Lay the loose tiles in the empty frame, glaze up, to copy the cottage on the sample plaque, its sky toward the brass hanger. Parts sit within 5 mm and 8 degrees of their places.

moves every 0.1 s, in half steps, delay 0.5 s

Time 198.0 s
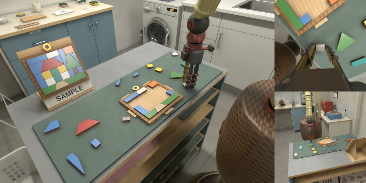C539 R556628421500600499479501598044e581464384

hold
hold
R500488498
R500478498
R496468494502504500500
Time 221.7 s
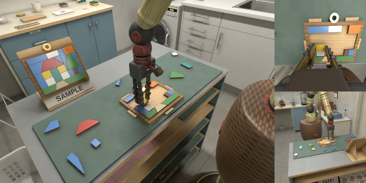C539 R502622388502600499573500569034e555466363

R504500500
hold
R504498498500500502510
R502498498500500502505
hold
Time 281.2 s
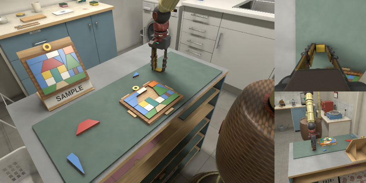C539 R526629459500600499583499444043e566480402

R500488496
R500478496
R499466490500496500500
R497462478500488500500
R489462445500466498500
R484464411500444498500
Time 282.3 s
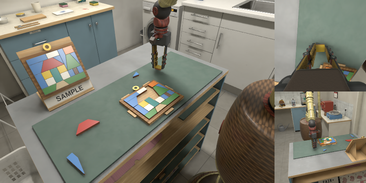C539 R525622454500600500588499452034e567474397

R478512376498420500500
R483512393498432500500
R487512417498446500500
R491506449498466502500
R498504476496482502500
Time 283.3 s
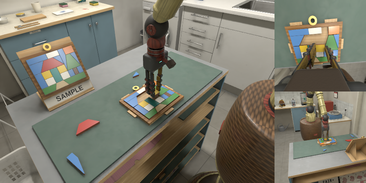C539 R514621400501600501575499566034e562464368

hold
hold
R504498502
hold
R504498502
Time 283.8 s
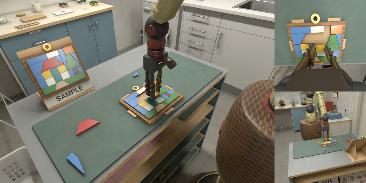C539 R514622399500600499573500568034e562464369

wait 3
R502498500
R502502500
R502506500
R502508502
R502508502
R502506500
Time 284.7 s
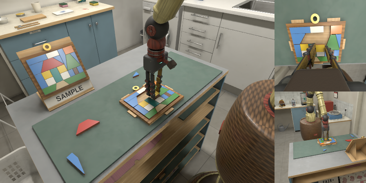C539 R515622399500600499573500568034e562464369

R502502500
R502498498
R502498498502500500510
R502498498500500500505
R502496500500500500500
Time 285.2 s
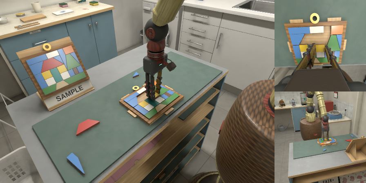C539 R514624399501600499573500568034e561465370

hold
hold
hold
hold
hold
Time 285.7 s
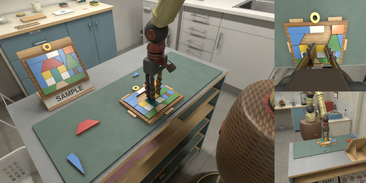C539 R514625399501600500573500568034e560466370

R502488500
R502480500500500500492
R496468496
R489466485500498500500
R462474460
R436488434500496500500
R415496416500494500500
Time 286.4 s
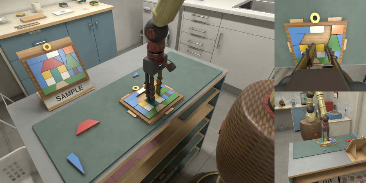C539 R514624399501600500573500568040e560465369

R410498408498494500500
R408496406498494502500
R410496406498494502500
R408496408498492502500
R408496408498494502500
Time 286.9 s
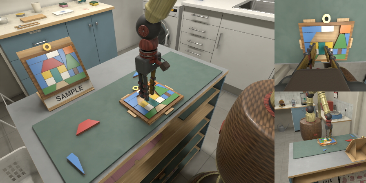C539 R505619390501600501572499570032e560463364

R408498408498494502500
R408496406498494502500
R410500406498492502500
R408502406
R410508408500494502500
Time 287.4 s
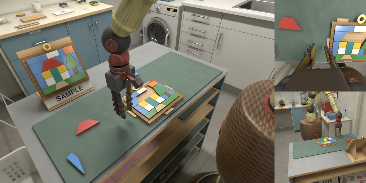C539 R481619366502600501568498574032e547467352

R409510412500494502500
R425512423498494502500
R442508440498496504500
R466504466
R485500483
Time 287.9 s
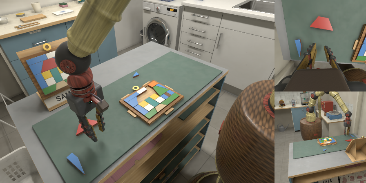C539 R458620343502600501564498577032e534476340

hold
hold
hold
R502504502
R502514502
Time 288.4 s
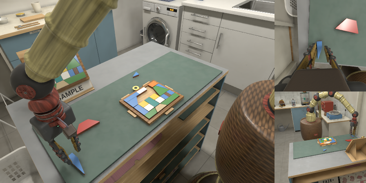C539 R442623328501600501561498579032e524486331

R502524502
R502526500500498500487
R502518500
R502506500
hold
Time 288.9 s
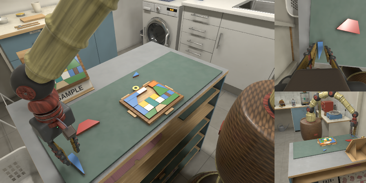C539 R442624327500600501561499579032e524487331

hold
hold
hold
hold
R504488500
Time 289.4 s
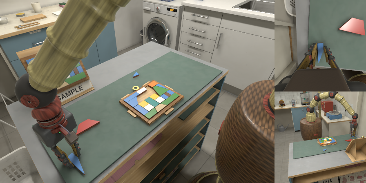C539 R441629327501600501560499580023e522490331

R504478500
R508466506
R515460517500502500500
R535460544
R558464570500504500500
R572474591498506500500
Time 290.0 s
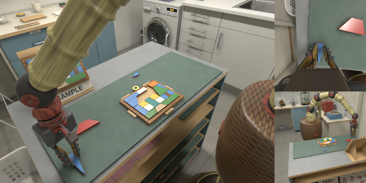C539 R442628327500600501560499580023e522490331

R578482599500506498500
R582492601500506498500
R580494601502506498500
R580496599502506498500
R580496601502504498500
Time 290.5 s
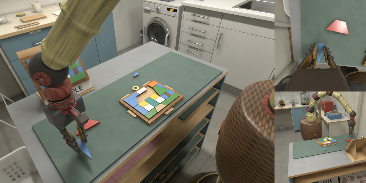C539 R449620337500600500562500578023e528482336

R582498601500504498500
R580498601500506500500
R580498601502506498500
R580498601502506498500
R580498601502506498500
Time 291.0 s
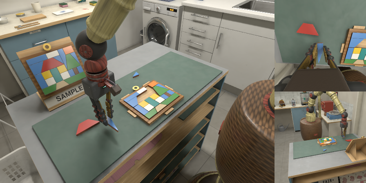C539 R469618362500600500566500575023e539472348

R582500601
R582506601502506498500
R578510599
R567514584502504498500
R552510567502504500500
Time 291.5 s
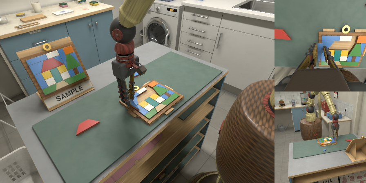C539 R488619388500600499570501572023e549468361

R534506540
R517502519
R506500504
hold
hold
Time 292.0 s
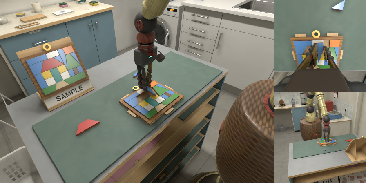C539 R507621411500600499573501569023e558468374

R502496500
hold
R502498500
R502502500
R502504500
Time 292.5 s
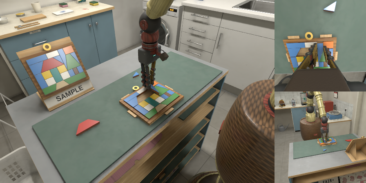C539 R510622415500600500573500568023e559468377

R502506500
R502506500
R502506500
R502502500500500500510
R502500500500500500505
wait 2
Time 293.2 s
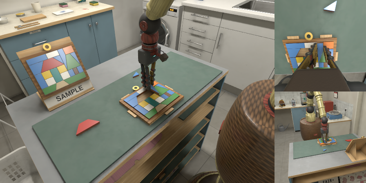C539 R510623415500600500573500568023e559469378

hold
hold
hold
hold
R502488500
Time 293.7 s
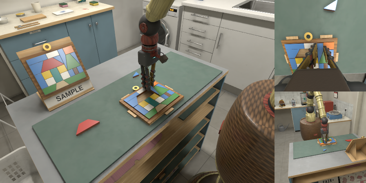C539 R509625415501600500573500568024e558470378

R502478500500500500506
R502468504500504500500
R499464510500510500500
R490472531500528500500
R479486551500548500500
R474496566500562500500
R471498572500568500500
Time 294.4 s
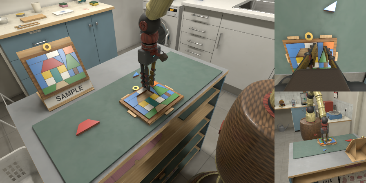C539 R509623415501600500573500568028e559469378

R471498572500568500500
R473502570500568500500
R472506570502568502500
R472512568502566500500
R476512559502558500500
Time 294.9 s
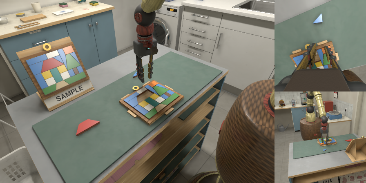C539 R505619426501600500592499538034e558469381

R481510545502546500500
R490504527502528502500
R495500512502512502500
R502498502
hold
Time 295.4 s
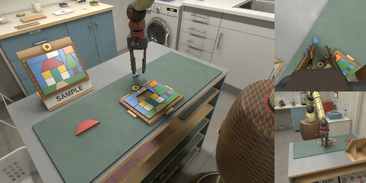C539 R498621442501600499599499485034e553478391

hold
R500498498500500500500
hold
R502500498
R502508500
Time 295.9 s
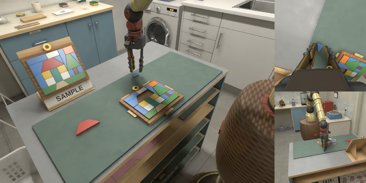C539 R495623449501600499593499463034e551483395

R504518500
R502526500
R502522498500500500486
R502512498
R502502498
hold
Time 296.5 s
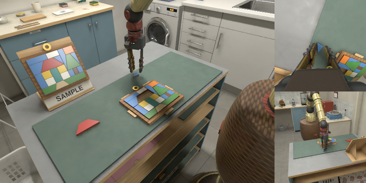C539 R495624449501600500593499463034e551483395

hold
hold
R500496500
hold
hold
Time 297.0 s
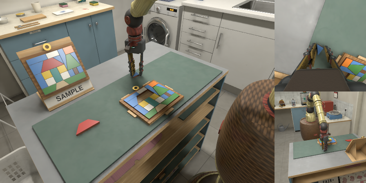C539 R495629449501600499593499463032e550486396

hold
hold
hold
hold
R502496498
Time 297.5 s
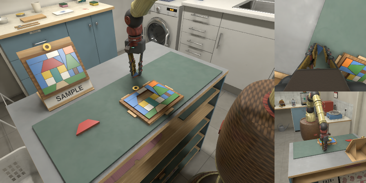C539 R495629449501600499593499463023e549486396

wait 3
R502488498
R502478498
R502466496500496500500
R505462488500490500500
R510462473500470500500
R515466457500448500500
R517474447500434500500
R520482441498428500500
R522492439498426500500
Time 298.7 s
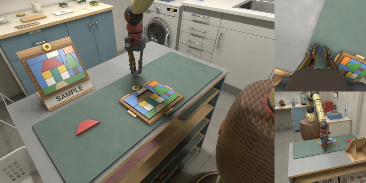C539 R495624448501600500594499465023e550484395

R522496441498424500500
R520498441500424500500
R520498441500426500500
R522500441500426500500
R522500441498426500500
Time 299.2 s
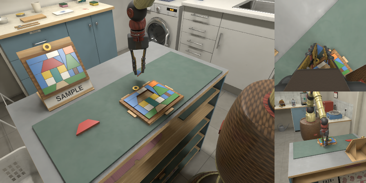C539 R498618438501600500600499507023e554475388

R522506441498426500500
R520510443500428500500
R517512451500438500500
R515510461500450500500
R509504477498470500500
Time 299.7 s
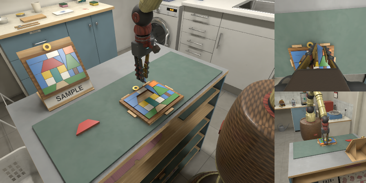C539 R503618422500600500570500572023e557470380

R507502488498486500500
R504500498500496500500
hold
hold
hold
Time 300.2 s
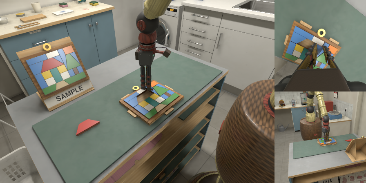C539 R507621410500600500523500597023e558467374

hold
R502500500
R500502500
R500506500
R500508500
R502508500
R504506500
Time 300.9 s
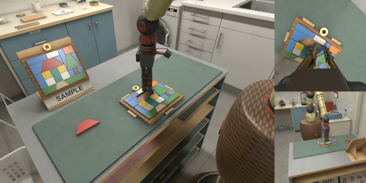C539 R508622409501600500520500598023e558467374

hold
R504498502500500500510
R502496502500500500505
hold
hold
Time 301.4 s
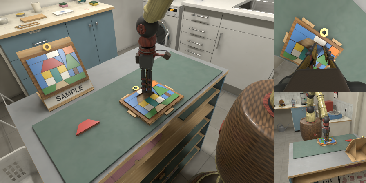C539 R507624409501600500520500598023e557469375

hold
hold
hold
hold
R504488500
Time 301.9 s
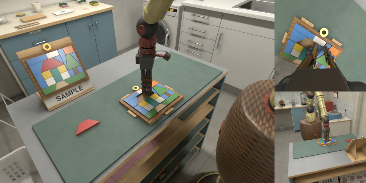C539 R507625409501600500520500598024e557469375

R502478500500498502524
R496468496
R487466487500494500500
R456474467500482500500
R423486445500470500500
R401494426500460500500
R393496419500456500500
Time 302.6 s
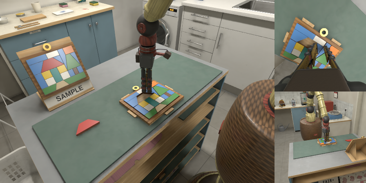C539 R507622409500600500519500598028e558468374

R393496417500456500500
R393496417498456502500
R393500417498456502500
R393504419498456502500
R393508419498456502500
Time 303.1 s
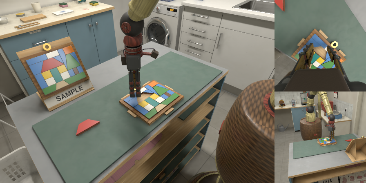C539 R491619397501600500497500600052e553468368

R397510421498458502500
R412510432500464502500
R431508448500472504500
R460504469498482504500
R481500487498490502500
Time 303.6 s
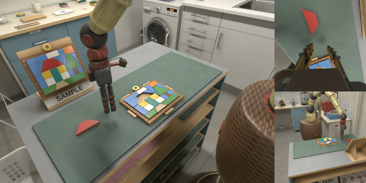C539 R466619379501600500463500593052e538476358

hold
R500496500500500502500
hold
hold
R504498500
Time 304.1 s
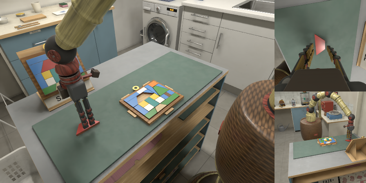C539 R445622363501600500438501579052e526486350

R504502500
R504508500
R504516500
R504524500
R504524500500500500486
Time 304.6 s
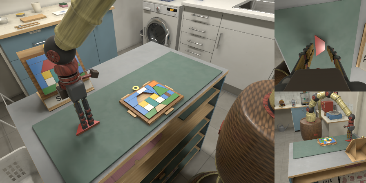C539 R444622363501600500438501578052e525486350

R502514500
R502502500
hold
hold
hold
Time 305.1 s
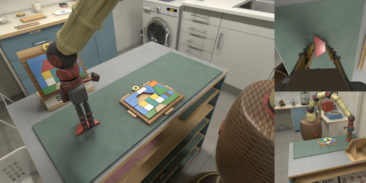C539 R444627363501600500438501578052e524488350

hold
hold
hold
hold
hold
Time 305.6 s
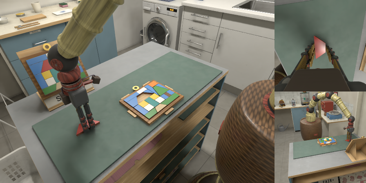C539 R445629363501600500438501578043e523490350

R502496502
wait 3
R504486500
R504476500
R508466504
R519462511
R546462529500498500500
R573462547
